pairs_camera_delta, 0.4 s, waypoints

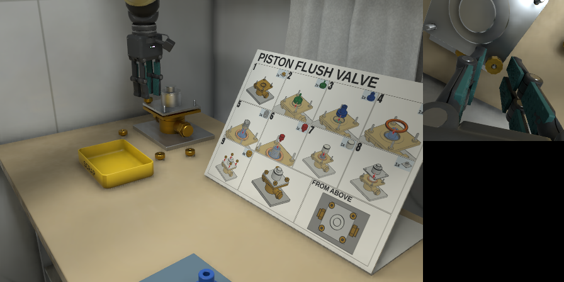R -174 -141 1162, -1 92 38, -63 29 -72, 31. Camera 437, 0 -92 -38

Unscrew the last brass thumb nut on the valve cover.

position x=+1 y=+15 z=+6 rotation rx=+0.2 ry=-0.3 rz=-0.2
